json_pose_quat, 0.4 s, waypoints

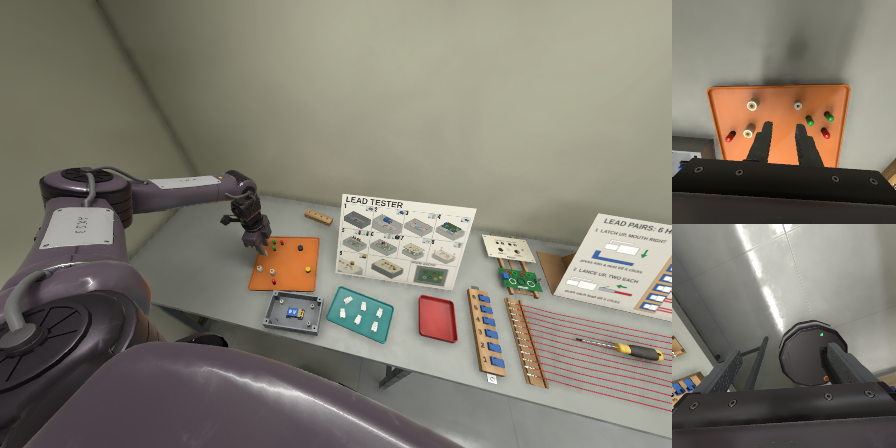R 136 -449 161, 0 0 -100, -99 12 0, 110. L 459 459 86, 0 -1 -100, 97 26 -1, 29. Base. Head 23 49. Camera 125 31 757, 61 26 -75, 39 -92 0
{"right": {"position": [0.136, -0.449, 0.161], "rotation": [0.001, 0.665, -0.747, 0.000], "gripper": 0.110}, "left": {"position": [0.459, 0.459, 0.086], "rotation": [0.001, 0.608, 0.794, -0.004], "gripper": 0.029}, "base": [0.000, 0.000, 0.000], "head": [0.400, 0.849]}

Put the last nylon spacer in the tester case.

{"right": {"rotation": [0.000, 0.665, -0.747, -0.001]}, "left": {"position": [0.473, 0.484, 0.063], "rotation": [0.001, 0.608, 0.794, -0.001]}}
